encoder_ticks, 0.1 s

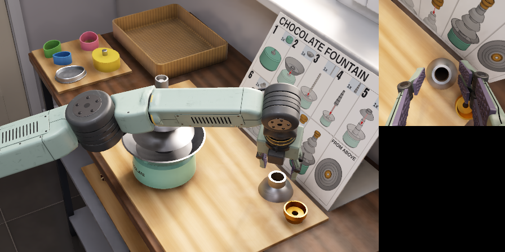R joints 23 105 95 33 102 98 -82, 842 -393 950, 35 21 -91, 50 -87 0, 57. Torso joints 590. Base. Camera 95 -932 1767, 52 58 -62, 74 -67 0
2311,3248,3124,2422,3208,3167,1111,57,590,0,0,2048

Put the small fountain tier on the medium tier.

2307,3246,3123,2430,3208,3165,1107,57,590,0,0,2048
